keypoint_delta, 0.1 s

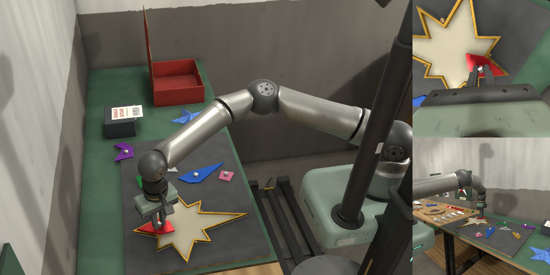R -132 921 743, 0 100 0, -83 0 -55, 14. Base. Camera 960, 0 63 78, 100 -1 0

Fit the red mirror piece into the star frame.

R500504501489501491511500506
